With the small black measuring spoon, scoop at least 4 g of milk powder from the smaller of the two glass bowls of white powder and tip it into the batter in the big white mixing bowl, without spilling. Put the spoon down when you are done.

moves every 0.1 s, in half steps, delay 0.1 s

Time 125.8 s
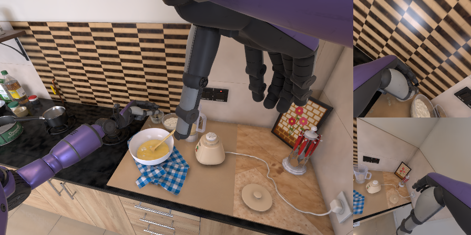C539 R526557328500600500587500550168t526481716i537682718m507683719r478684713l451681680e572513225 L460680499593528524526495404007t526438718i541404719m510405720r482425598l461427589e336655344

L515498504487500525500
L521498508486502532500
L525500511487502534500
L523500514487500534500
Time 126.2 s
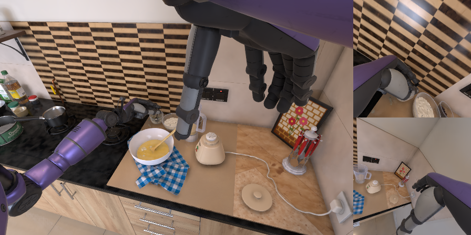C539 R526557328500600500587500550168t526482716i537682718m507683719r478684713l451681680e572513225 L463682500587545520527491404007t526438718i541404719m510405720r482425598l461427589e348659344

L523498512486500532500
L522494510486500532500
L521492508486502532500
L521490508487502534500e554474592
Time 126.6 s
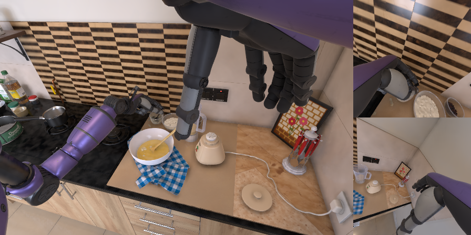C539 R526557328500600500587500550168t526481716i537682718m507683719r478684713l451681680e572513225 L467683502573566515530488406007t526438718i541404719m510405720r482425598l461427589e360658354

L517486508487502530500e550470589
L514480507489504525500
L508472503494504516500
L503466501498502510500
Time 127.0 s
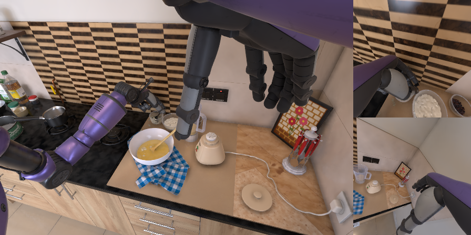C539 R526557328500600500587500550168t526482716i537682718m507683719r478684713l451681680e573513225 L470682503557582508533486407007t526438718i541404719m510405720r482425598l461427589e367654368

L499460498501500506500
L501458497503500503500
L501472497503500501500
hold
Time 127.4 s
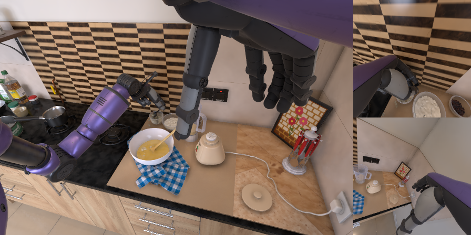C539 R526557328500600500587500550168t526481716i537682718m507683719r478684713l451681680e572513225 L470674504552585509535488407007t526438718i541404719m510405720r482425598l461427589e370652373

hold
hold
hold
hold
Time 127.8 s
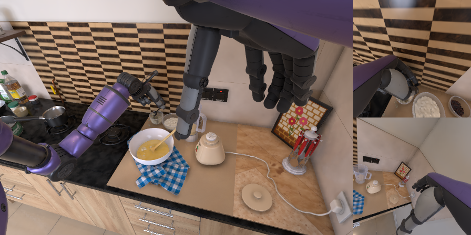C539 R526557328500600500587500550168t526481716i537682718m507683719r478684713l451681680e573513225 L470673504552585509535488407007t526438718i541404719m510405720r482425598l461427589e370652373

hold
L500488485500502504500
L500476470500504509500
L500468461499504512500
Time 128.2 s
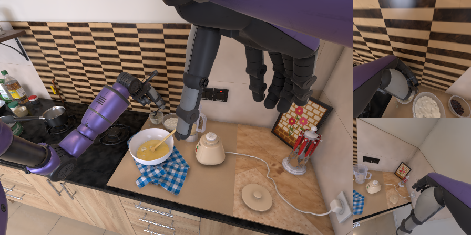C539 R526557329500600500587500550168t526481716i537682718m507683719r478684713l451681680e573513225 L470672502551586508534489407007t526438718i541404719m510405720r482425598l461427589e369652373

L500468456497506512500
L502468455497508512500
L502468455497508512500e515486530
L502466451495510513500e517484534
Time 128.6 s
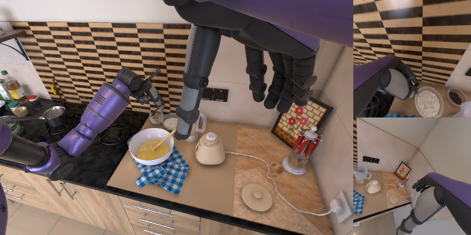C539 R526557328500600500587500550168t526481716i537682718m507683719r478684713l451681680e573513225 L470666494544590507532491406007t526438718i541404719m510405720r482425598l461427589e369651374

L501464447495510513500e522482534
L502460445495510513500
L501462438496512515500
L501462432495514513500
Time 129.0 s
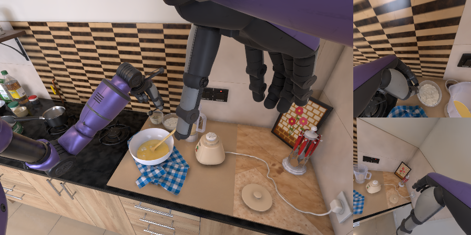C539 R526557328500600500587500550168t526481716i537682718m507683719r478684713l451681680e573513225 L470659482535593504529494404007t526438718i541404719m510405720r482425598l461427589e368650377

L498464426496514511500
L498466420494518507500
L498472411495520502500e501498506
L496480406495522498500e489504490
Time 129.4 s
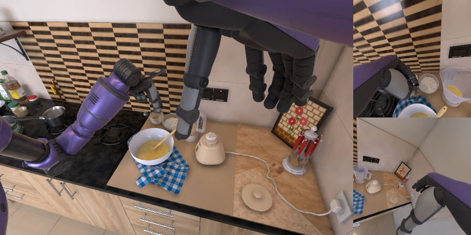C539 R526557328500600500587500550168t526481716i537682718m507683719r478684713l451681680e572513225 L469652467528596502520496402007t526438718i541404719m510405720r482425598l461427589e367649378

L496488401492524492500e486512473
L501492403492524491500
L505494413493522488500
L505492441489514481500
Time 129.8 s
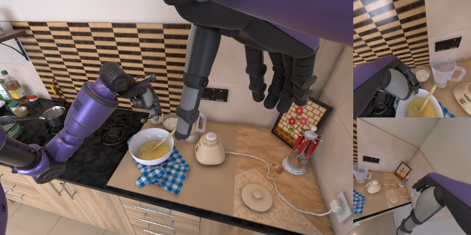C539 R526557328500600500587500550168t526481716i537682718m507683719r478684713l451681680e573513225 L470649446532595496504494400007t526438718i541404719m510405720r482425598l461427589e359652370

L497488473487506471500
L487484495487502464500
L479486503487500464500
L476486504488500464500
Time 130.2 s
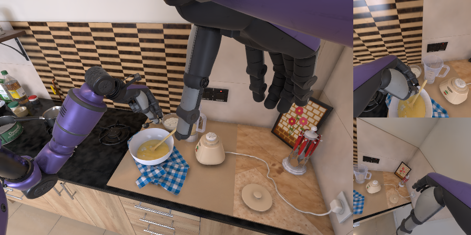C539 R526557328500600500587500550168t526482716i537682718m507683719r478684713l451681680e573513225 L471646438548587487495488401007t526438718i541404719m510405720r482425598l461427589e355657356

L474488505491498465500
L474490505491496465500e495512443
L474494505491496465500e477504453
L472496506491496465500e460496463
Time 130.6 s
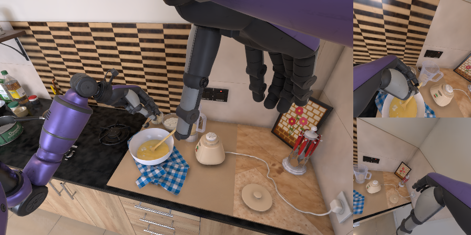C539 R526557328500600500587500550168t526481716i537682718m507683719r478684713l451681680e573513225 L468642438569569480490481402007t526438718i541404719m510405720r482425598l461427589e350660342

L472496506491496465500e453492468
L472498506491496465500e453488468
L471500504489496465500e457488471
L471504504489496465500e460488474
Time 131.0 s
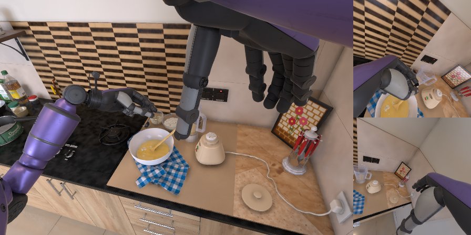C539 R526557328500600500587500550168t526481716i537682718m507683719r478684713l451681680e573513225 L464640440585547475484478404007t526438718i541404719m510405720r482425598l461427589e336657332

L471506504491496465500e465488476
L472506506491496465500e470488481
L474508505489496465500e478490485
L475510502487498466500t502474492e489494490
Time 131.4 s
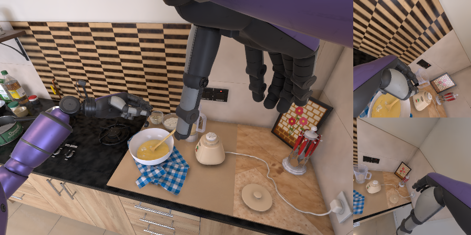C539 R526557328500600500587500550168t526481716i537682718m507683719r478684713l451681680e573513225 L459638441594522473478476405007t526438718i541404719m510405720r482425598l461427589e324653324

L475512502487498466500e500500491
L476514504487498466500e513508494
L477516503487498466500e526514495
L480518504489498465500e540518496
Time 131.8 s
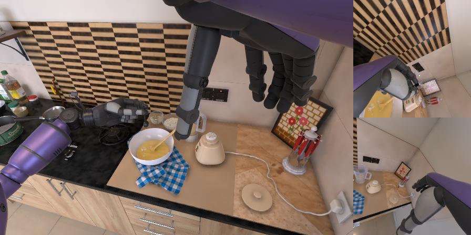C539 R526557328500600500587500550168t526481716i537682718m507683719r478684713l451681680e573513225 L454638442596494472472475407007t526438718i541404719m510405720r482425598l461427589e322652319

L482518504489498465500e559526494
L484518503487500466500e575532496
L486518502487500466500e567528503
L486518502489500465500e557520510
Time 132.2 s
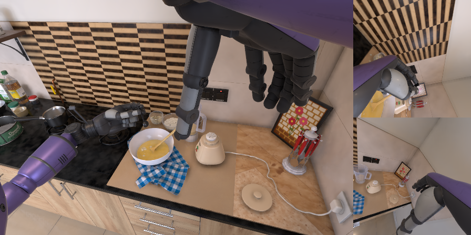C539 R526557328500600500587500550168t526481716i537682718m507683719r478684713l451681680e573513225 L449640444591467475466476409007t526438718i541405719m510405720r482425598l461427589e333656314

L486518502491500469500e558520514
L491510500494500481500e543514514
L499502498
hold
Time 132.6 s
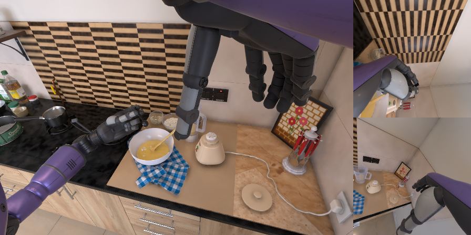C539 R526557328500600500587500550168t526481716i537682718m507683719r478684713l451681680e573513225 L446643445582447478462479410007t526438718i541404719m510405720r482425598l461427589e343660312

hold
hold
hold
hold
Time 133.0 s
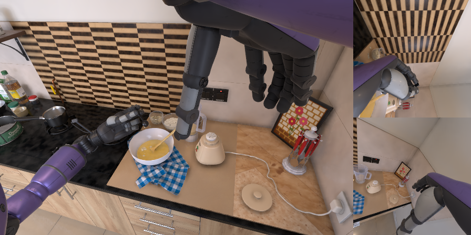C539 R526557328500600500587500550168t526481716i537682718m507683719r478684713l451681680e573513225 L446642445582447478461478410007t526438718i541404719m510405720r482425598l461427589e343660312

hold
hold
hold
hold
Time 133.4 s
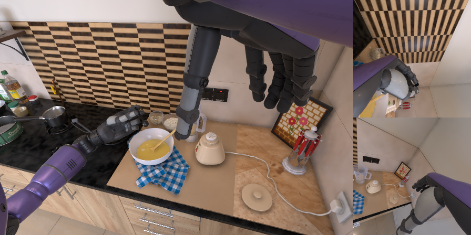C539 R526557328500600500587500550168t526481716i537682718m507683719r478684713l451681680e573513225 L446642444582447478461478410007t526438718i541404719m510405720r482425598l461427589e343660312

hold
hold
hold
hold
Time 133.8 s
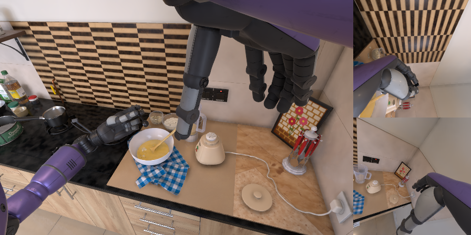C539 R526557328500600500587500550168t526482716i537682718m507683719r478684713l451681680e573513225 L446642444582447478461478410007t526438718i541404719m510405720r482425598l461427589e343660312

L516490493504512509500
L538480488507524516500
L546474484509530520500
L545478483510530522500
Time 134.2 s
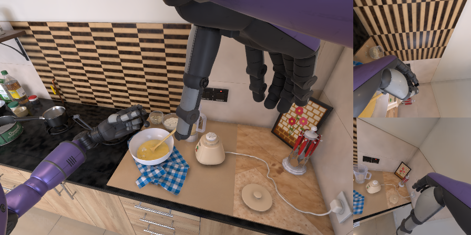C539 R526557328500600500587500550168t526481716i537682718m507683719r478684713l451681680e573513225 L450641443582452470455478413007t526438718i541404719m510405720r482425598l461427589e338658319

L546478480512530523500
L547476477514528522500
L546478475514528522500t502473491i497514495m500514493
L547478473516528521500
